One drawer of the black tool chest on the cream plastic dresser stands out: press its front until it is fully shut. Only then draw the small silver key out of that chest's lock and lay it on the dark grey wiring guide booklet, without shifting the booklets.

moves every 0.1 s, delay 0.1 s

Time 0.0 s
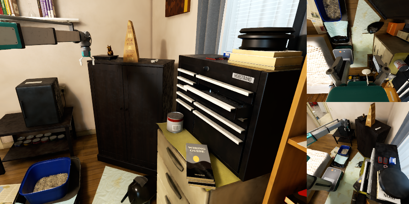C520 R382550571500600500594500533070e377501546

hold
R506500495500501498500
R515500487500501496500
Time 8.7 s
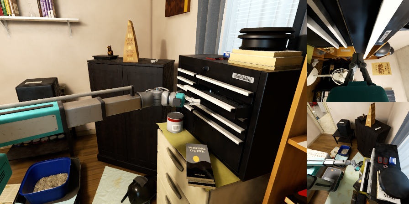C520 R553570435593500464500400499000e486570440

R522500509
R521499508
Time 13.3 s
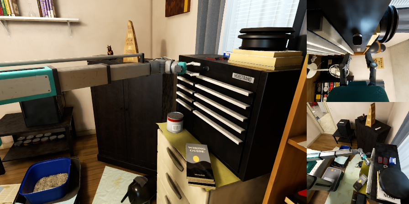C520 R555538464588500452500400500036e492538473

R515500505
R518501507
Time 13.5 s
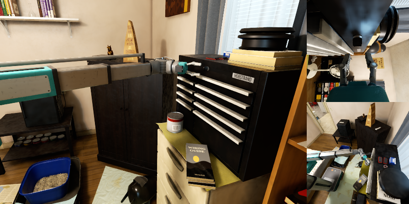C520 R558538465588500452500400500036e495538474

R515500506
R510499504
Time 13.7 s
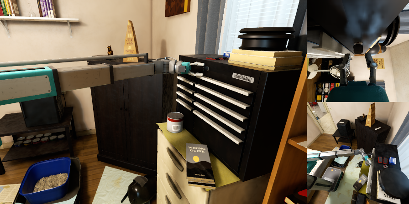C520 R561539467588500452500400500036e498538475

R507499502
R504500501
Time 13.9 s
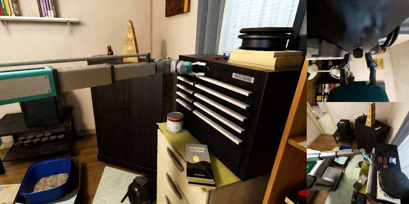C520 R563539467588500452500400500036e500538476

hold
R500500500500500500479
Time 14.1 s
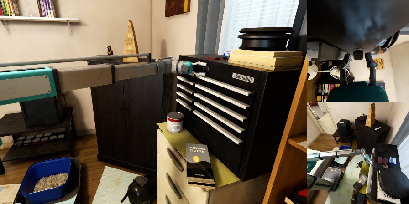C520 R563539467588500452500400500036e500538476

hold
hold
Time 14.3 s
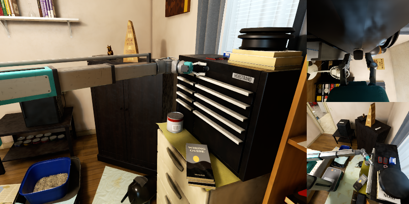C520 R563539467588500452500400500031e500538476

hold
hold
